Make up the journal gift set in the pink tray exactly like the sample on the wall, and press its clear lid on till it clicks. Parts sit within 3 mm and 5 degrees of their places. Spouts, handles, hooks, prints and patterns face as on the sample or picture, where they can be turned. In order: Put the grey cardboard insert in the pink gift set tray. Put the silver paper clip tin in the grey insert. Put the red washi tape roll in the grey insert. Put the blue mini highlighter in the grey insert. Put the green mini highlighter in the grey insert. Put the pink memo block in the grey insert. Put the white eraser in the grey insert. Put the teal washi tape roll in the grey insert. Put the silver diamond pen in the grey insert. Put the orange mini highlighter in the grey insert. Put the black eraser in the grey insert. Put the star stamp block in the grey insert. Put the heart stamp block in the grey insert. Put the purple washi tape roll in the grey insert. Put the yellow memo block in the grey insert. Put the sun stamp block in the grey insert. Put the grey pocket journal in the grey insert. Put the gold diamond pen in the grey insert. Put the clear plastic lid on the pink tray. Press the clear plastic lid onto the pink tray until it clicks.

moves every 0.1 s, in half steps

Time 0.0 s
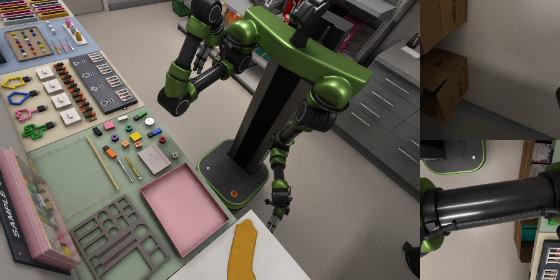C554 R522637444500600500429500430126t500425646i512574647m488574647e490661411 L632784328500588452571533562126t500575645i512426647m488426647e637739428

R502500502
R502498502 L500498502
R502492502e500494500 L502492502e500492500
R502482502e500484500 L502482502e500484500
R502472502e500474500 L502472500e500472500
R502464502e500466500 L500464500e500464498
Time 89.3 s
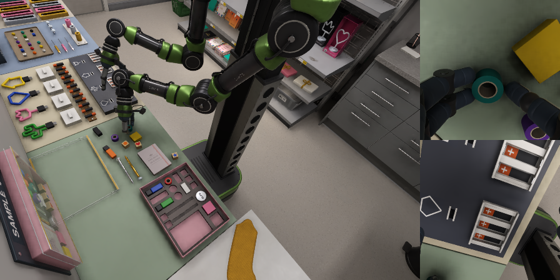C554 R414693466500600500545500589126t500425646i512574647m488574647e505659484 L439715412500600499502499400028t500524645i512478646m488478647e520646405

Lt500496501i500504501m500505500
Lt500495500i500505500m500505500
Lt500499500i500506500m500501500
Lt500497499i500502499m500502499
Lt500494498i500504498m500505498
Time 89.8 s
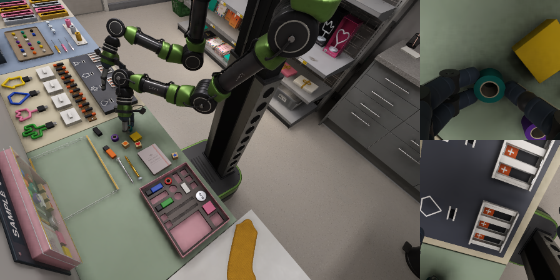C554 R414693466500600500545500589126t500425646i512574647m488574647e505659484 L439715412500600499502499400023t500521646i512481647m488482647e520646405

Lt500490497i500505498m500507498
L502488500t500492497m500505498
L502468498t500493498
L511444489500502500500m500506498
L526428471500508500500
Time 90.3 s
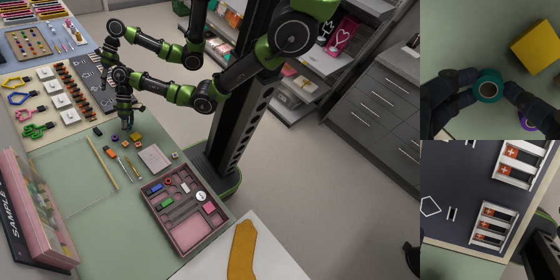C554 R413693466500600500545500589126t500425646i512574647m488574647e505659484 L439710411500600499501499400021t500520645i512481647m488482647e521647405

L549432445502514500500
L573454416502520500500
L592478393500526500500t500492498i500507498m500507498
L603494382500532500500t500491497m500508498
L605498380500536500500
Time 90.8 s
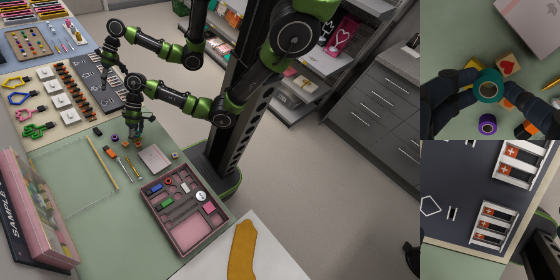C554 R414693466500600500545500589126t500425646i512574647m488574647e505659484 L452703395500600500487500401021t500520645i512481647m488482647e539655397

L605500380500538500500
L605500380498538500500i500508497
L605500380498540502500
L605498380498538502500
L605498380498538502500
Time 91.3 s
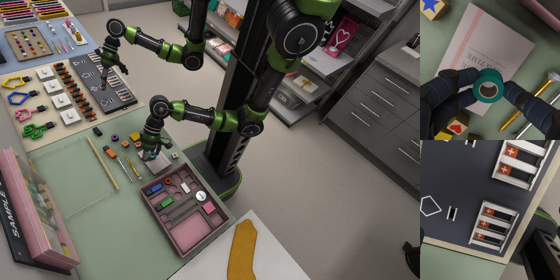C554 R414693466500600500545500589126t500425646i512574647m488574647e505659484 L474703368500600501459501409021t500520645i512481647m488482647e565659392

L605500382498534500500
L601500385498530500500
L592502395498526500500
L579504410498520500500
L562508429
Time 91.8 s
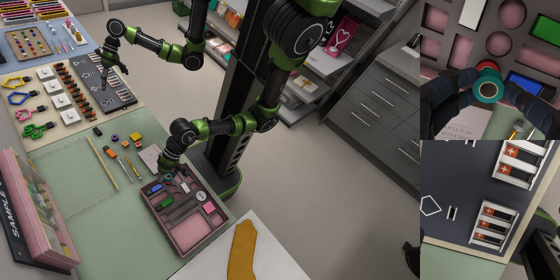C554 R414693466500600500545500589126t500425646i512574647m488574647e505659484 L492703346500600501442501419021t500520645i512481647m488482647e579658398

L545510450498506500500
L528510469
hold
hold
hold
hold
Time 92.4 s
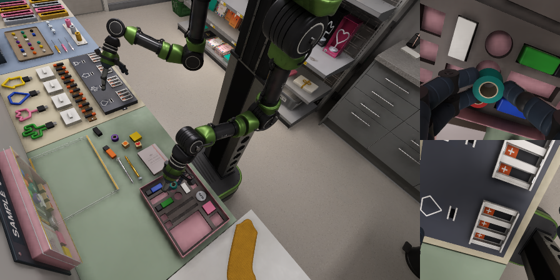C554 R414693466500600500545500589126t500425646i512574647m488574647e505659484 L497705340500600500441500420021t500520645i512481647m488482647e579657401

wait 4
L502500502
hold
hold
L500512502502500500500
L500524504502500498500
L500532504
L502532502502502498500
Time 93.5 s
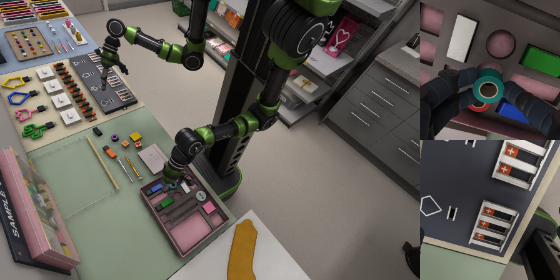C554 R414693466500600500545500589126t500425646i512574647m488574647e505659484 L496708341501600501441501420021t500520645i512481647m488482647e579657401

L502528502
L502524500
hold
L502508500
hold
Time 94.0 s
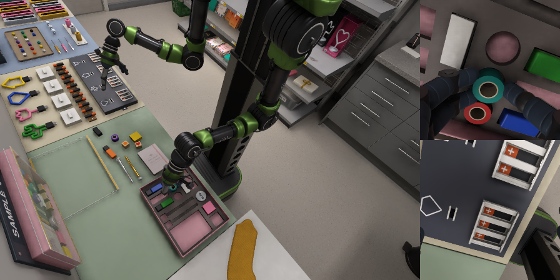C554 R414693466500600500545500589126t500425646i512574647m488574647e505659484 L496712341501600502440502420021t500519645i512481647m488482647e579657401

hold
Li500507498m500509497
hold
Lt500496499i500504499m500504499
Lt500501500i500501500m500500501
Lt500502500i500499500m500498500
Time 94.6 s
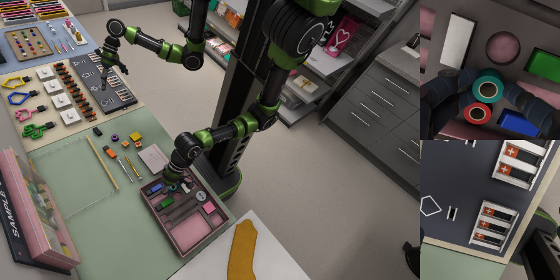C554 R414693466500600500545500589126t500425646i512574647m488574647e505659484 L496713341501600502440502420022t500520645i512481647m488481647e579657401

Lt500503500i500497500m500497500
Lt500503500
hold
Lm500498500
Lm500497500
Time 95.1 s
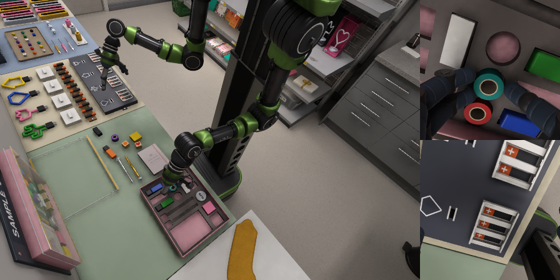C554 R414693466500600500545500589126t500425646i512574647m488574647e505659484 L496713341501600502440502420027t500522645i512478647m488479647e579657401

L502488500t500503501
L502466500m500499500
L481444509t500501500
L449432521500504500500
L410442537498510500500
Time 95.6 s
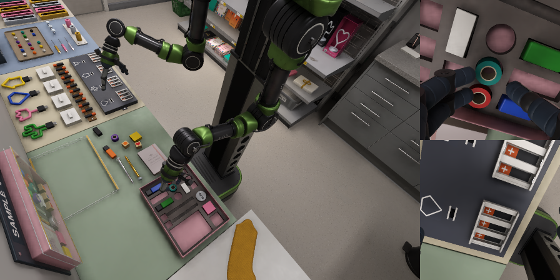C554 R414693466500600500545500589126t500425646i512574647m488574647e505659484 L494706342501600502440502420030t500524645i512478647m488477647e578658399

L375464549498516502500
L355484558500520502500
L344494563500522502500
L342498563500522502500
L344500563500520502500
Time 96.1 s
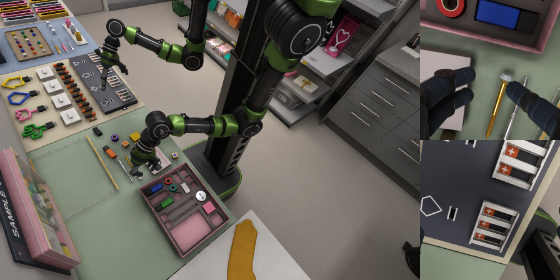C554 R413693466500600500545500589126t500425646i512574647m488574647e505659484 L469702352501600501431501428030t500524645i512478647m488477647e559659390

L359508558500518502500
L377518551500514502500
L408528539500510502500
L438530527
L467526514
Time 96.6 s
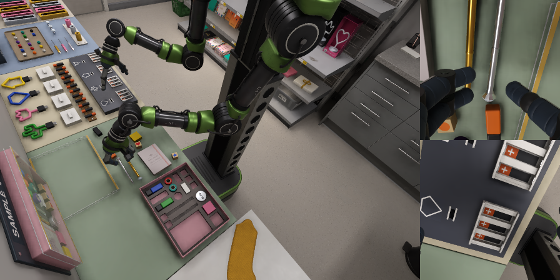C554 R413693466500600500545500589126t500425646i512574647m488574647e505659484 L442706363501600500423501436030t500524645i512478647m488477647e540656388

hold
L496506502
hold
hold
hold
L504514500t500496500i500504499m500505499
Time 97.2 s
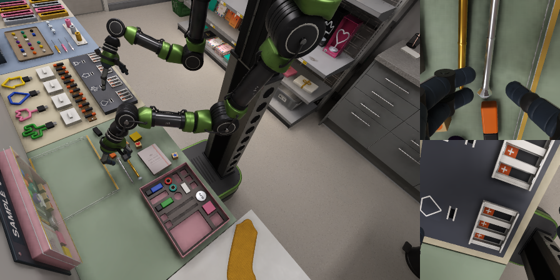C554 R414693466500600500545500589126t500425646i512574647m488574647e505659484 L439708364500600500423500436029t500524645i512478647m488477647e539655388

L504528500
L504538500t500496500i500504500
L502540500t500498499i500503499m500503499
L502534500t500498500i500501500m500501500
L502526500t500497500i500501500m500502500
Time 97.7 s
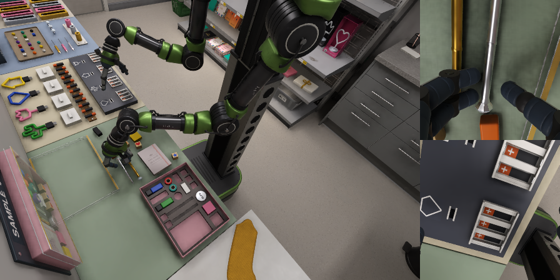C554 R414693466500600500545500589126t500425646i512574647m488574647e505659484 L440715364500600500423500436020t500519645i512482646m488482646e539655388

L502516500t500495498i500503499m500504499
Lt500499500i500501500m500501500
L502502500500502502500t500502501i500499501m500499501
Lm500498501
Lt500503501i500498501m500498501
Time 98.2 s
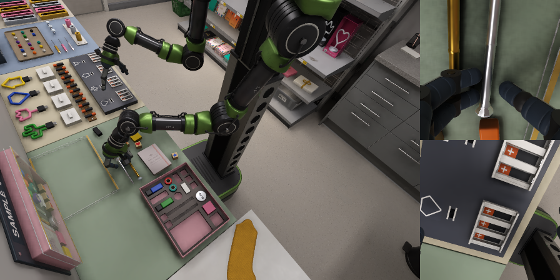C554 R414693466500600500545500589126t500425646i512574647m488574647e505659484 L440716364500600500423500437017t500517645i512483646m488483646e539655388

L504502500500500500500
Lt500496500i500504500m500504500
hold
Li500505500m500505500
Lt500496500i500504500m500504500
Lt500496500i500504500m500504500
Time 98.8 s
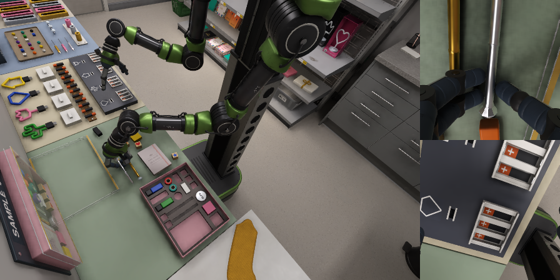C554 R414693466500600500545500589126t500425646i512574647m488574647e505659484 L440716364500600500423500436009t500514645i512488646m488488646e539655388

Lt500496500i500504500m500504500
Lt500501500i500501500m500501500
Lt500497499i500502499m500502499
hold
Lt500496499i500503499m500502499
hold
Lm500503499
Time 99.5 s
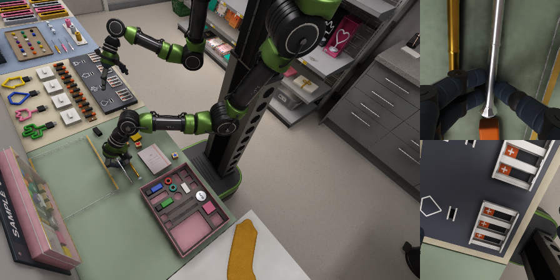C554 R414693466500600500545500589126t500425646i512574647m488574647e505659484 L439716364499600500423499436006t500512645i512489646m488489646e539655388

L504490500
L504470500
L512446493500494500500
L529430478500484500500
L557438455500464498500
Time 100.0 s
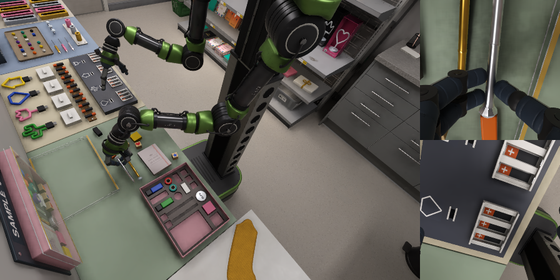C554 R413693466500600500545500589126t500425646i512574647m488574647e505659484 L442708362500600500426500433006t500512645i512489647m488489646e540656388

L588458429502440498500
L607480412504420498500
L613492406504408498500
L611498408504402496500
L609500412504400496500
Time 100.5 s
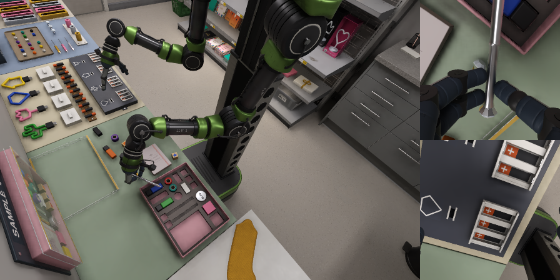C554 R414693466500600500545500589126t500425646i512574647m488574647e505659484 L462705345500600503474503403006t500512645i512489647m488489646e548657387

L607500414502398498500
L607500412502398498500
L611500412502402498500
L613500410504406500500
L607502414504420500500
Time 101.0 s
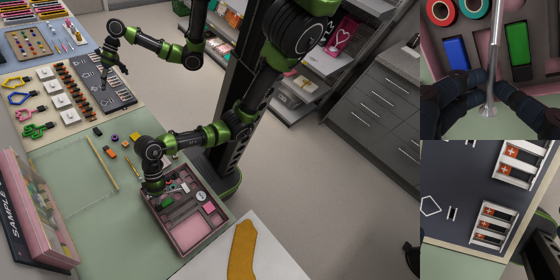C554 R414693466500600500545500589126t500425646i512574647m488574647e505659484 L483705327497600505541506409006t500512645i512489647m488489646e552658384

L596504423502436500500
L576506438500458500500
L556510457500476498500
L536510474
hold
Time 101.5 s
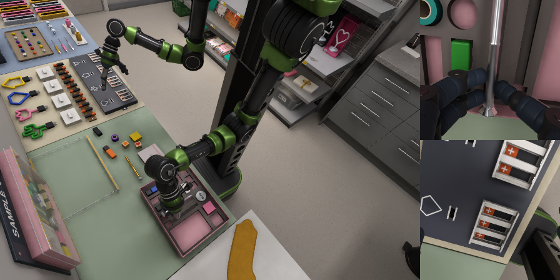C554 R414693466500600500545500589126t500425646i512574647m488574647e505659484 L496706316496600506562507422006t500512645i512489647m488489646e553658382

hold
hold
hold
L500512500
L498526500498502502500
L498532500
